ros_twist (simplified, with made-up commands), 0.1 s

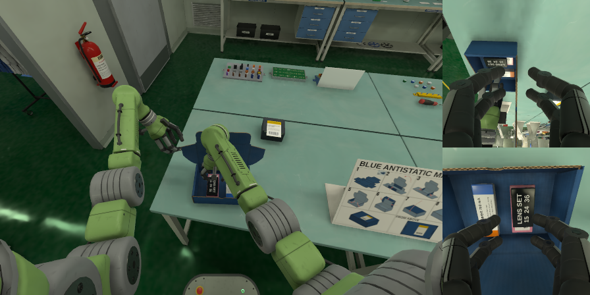R 525 25 940, 2 1 -100, 3 100 1, 44, tips 18 -30 146, 18 30 146, -18 30 147, -18 -30 147. L 608 187 1045, -4 -47 -88, 100 -4 -2, 32, tips 18 24 147, 18 -24 147, -18 -24 147, -18 23 147. Base. Head 0 52. Camera 111 2 1660, 62 0 -79, 0 -100 0

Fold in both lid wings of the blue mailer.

right_twist: {linear: {x: -0.029, y: -0.266, z: 0.059}, angular: {x: 0.11, y: -0.07, z: 0.19}}
right_gripper: {position: 0.027}
right_thumb: {thumb_x: 0.000, thumb_y: 0.057, thumb_z: -0.024}
right_index: {index_x: 0.000, index_y: -0.105, index_z: -0.044}
right_middle: {middle_x: 0.000, middle_y: -0.105, middle_z: -0.044}
right_ring: {ring_x: 0.000, ring_y: 0.105, ring_z: -0.044}
left_twist: {linear: {x: 0.000, y: 0.000, z: 0.000}, angular: {x: 0.00, y: 0.00, z: 0.00}}
left_gripper: {position: 0.032}
left_thumb: {thumb_x: 0.000, thumb_y: 0.000, thumb_z: 0.000}
left_index: {index_x: 0.000, index_y: 0.000, index_z: 0.000}
left_middle: {middle_x: 0.000, middle_y: 0.000, middle_z: 0.000}
left_ring: {ring_x: 0.000, ring_y: 0.000, ring_z: 0.000}
cmd_vel: {linear: {x: 0.000, y: 0.000}, angular: {z: 0.00}}
head: {pan: 0.00, tilt: 0.00}
